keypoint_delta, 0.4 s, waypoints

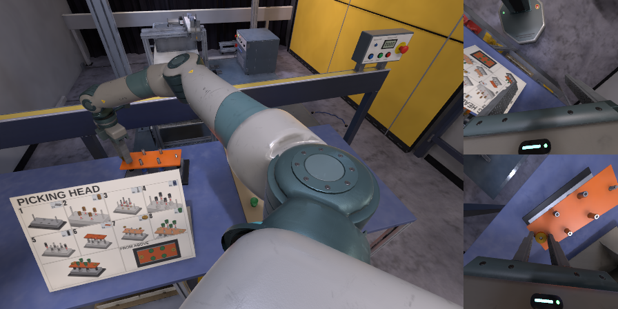R -419 607 595, 0 100 0, 78 0 -63, 38. L -463 358 -15, 0 100 0, -46 0 -89, 128. Base. Head -62 45. Camera 724, 0 70 71, 100 0 0

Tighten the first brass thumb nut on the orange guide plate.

R500500499491501446510501558 L500500500500500500500500500 B500500500
